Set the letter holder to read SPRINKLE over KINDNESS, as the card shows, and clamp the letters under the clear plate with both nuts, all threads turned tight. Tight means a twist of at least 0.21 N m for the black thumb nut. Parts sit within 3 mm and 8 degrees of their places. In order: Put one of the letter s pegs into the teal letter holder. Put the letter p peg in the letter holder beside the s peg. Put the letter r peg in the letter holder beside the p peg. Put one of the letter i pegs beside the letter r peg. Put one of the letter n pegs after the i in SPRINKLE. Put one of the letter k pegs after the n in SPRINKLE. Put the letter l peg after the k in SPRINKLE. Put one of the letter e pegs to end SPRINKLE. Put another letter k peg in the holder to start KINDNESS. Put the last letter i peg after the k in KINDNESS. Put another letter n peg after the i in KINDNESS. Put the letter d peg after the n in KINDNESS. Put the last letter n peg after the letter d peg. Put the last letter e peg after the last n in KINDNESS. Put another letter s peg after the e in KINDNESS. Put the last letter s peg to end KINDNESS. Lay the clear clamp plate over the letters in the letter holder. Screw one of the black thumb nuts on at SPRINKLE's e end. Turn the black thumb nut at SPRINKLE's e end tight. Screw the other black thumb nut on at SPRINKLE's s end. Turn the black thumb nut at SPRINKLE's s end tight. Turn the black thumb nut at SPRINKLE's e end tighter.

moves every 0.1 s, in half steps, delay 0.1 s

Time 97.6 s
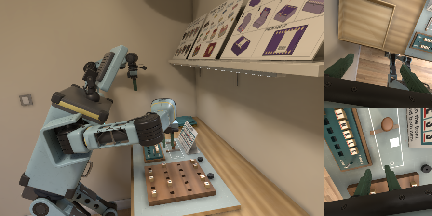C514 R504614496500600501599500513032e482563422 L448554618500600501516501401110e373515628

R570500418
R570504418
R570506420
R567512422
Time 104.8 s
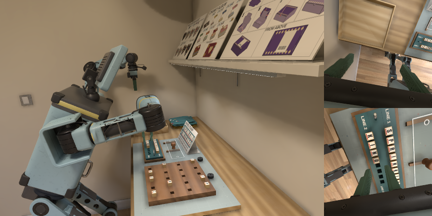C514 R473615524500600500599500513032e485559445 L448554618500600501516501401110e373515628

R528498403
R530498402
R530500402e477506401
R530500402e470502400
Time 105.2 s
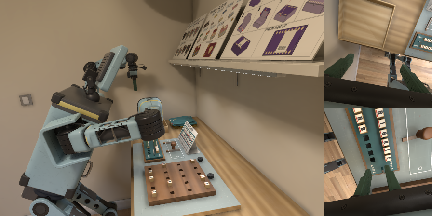C514 R479614502500600500599500513032e482561423 L448554618500600501516500401110e373515628

R528500401
R528500401
R530500402
R530500403
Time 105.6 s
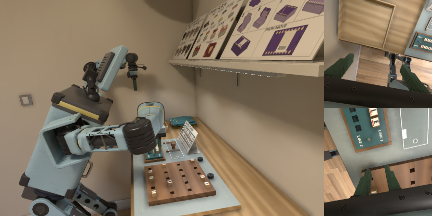C514 R485614480500600500599500513032e473563402 L448554618500600501516500401110e373515628

R530500403e445508424
R530500402e441506428
R530502402e441510436
R530506403
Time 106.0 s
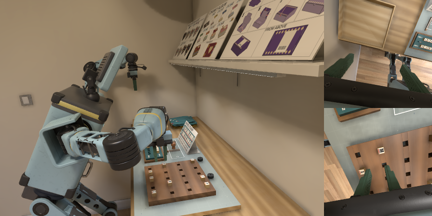C514 R492614458500600500599500513032e460566386 L448554618500600501516501401110e373514628

R529514405
R526522415
R517528442
R509528469
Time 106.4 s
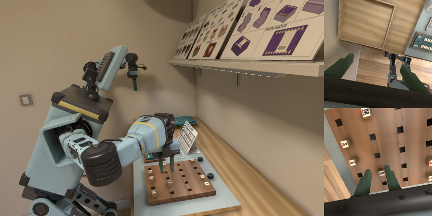C514 R497617440499600500599501513032e452569379 L448554618500600501516501401110e373514628

R504518488
hold
hold
hold
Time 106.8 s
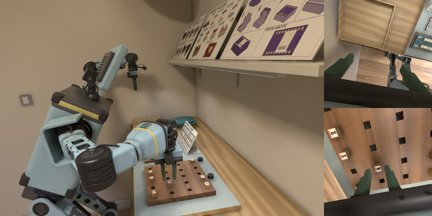C514 R498621436500600500599500513032e450571377 L448554618500600501516501401110e373514628

R500514500500498500500
R500528500
R498528502
R500520500
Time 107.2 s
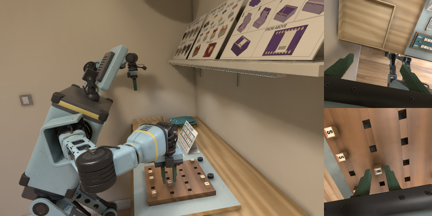C514 R498625436499600500599501514032e450572377 L448554618500600501516501401110e373514628

R500510500
hold
R500500500
R500500500500500500468
hold
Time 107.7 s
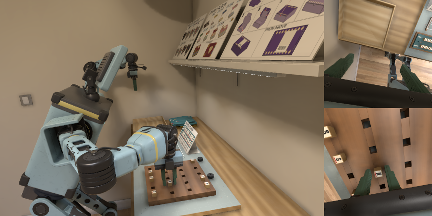C514 R498627436500600500599500514032e450572377 L448554618500600501516501401110e373514628

hold
hold
R500498500
R500490500
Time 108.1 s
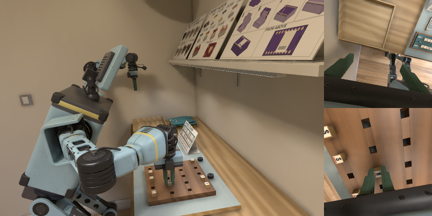C514 R498627436500600500599500514016e450572377 L448554618500600501516501401110e373514628

R500476500
R500460500
R500446502e504478503
R495442521e515476510
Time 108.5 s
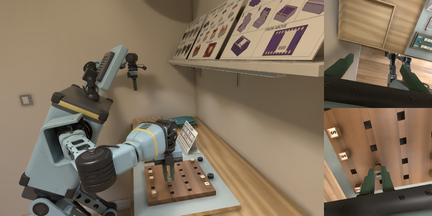C514 R498618437500600500599500513016e450570377 L448554618500600501516501401110e373514628

R487444544e523476520
R478460571e541480533
R473478591e550480542
R470492598500498500500e556482554
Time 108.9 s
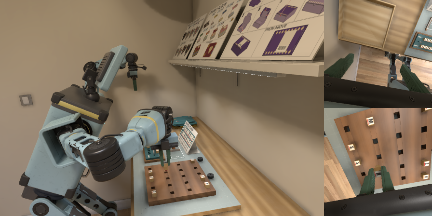C514 R493609451500600500599500514016e458565384 L448554618500600501516501401110e373514628

R470498600e556482558
R470500600e556480568
R470500600
R468500600
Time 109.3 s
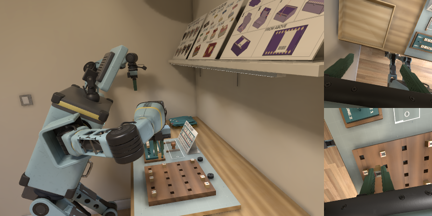C514 R487609473500600499599500514016e471561399 L448554618500600501516501401110e373515628

R468500600
R470500600
R470500600502498500500e537486597
R470500600e529482596
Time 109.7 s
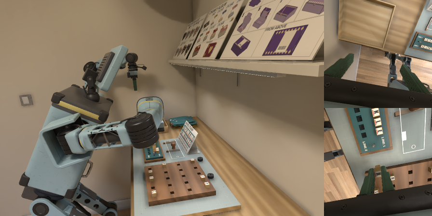C514 R481609493500600499599500514016e479559414 L448554618500600501516501401110e373515628

R470500600e524488603
R470502600e518494602
R470506597e510496599
R475518579e505502584
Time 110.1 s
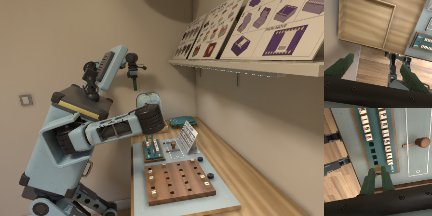C514 R474610515500600500599500515016e484556437 L448554618500600501516501401110e373514628

R483532558e502510561
R491546531
R497552508
R500534500
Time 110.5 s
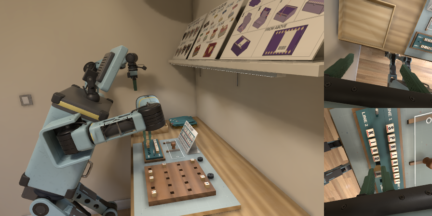C514 R471619526500600500599500515016e485560451 L448554618500600501516501401110e373515628

hold
hold
hold
R500504498
R500508500500502500500
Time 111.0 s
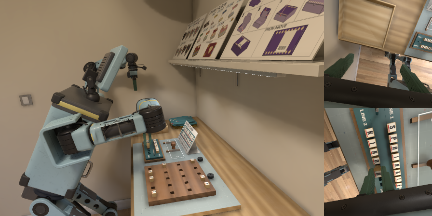C514 R471621526500600500599500515016e486561451 L448554618500600501516501401110e373515628

R500512500
R500516500
R500522500
R500526500500500500516
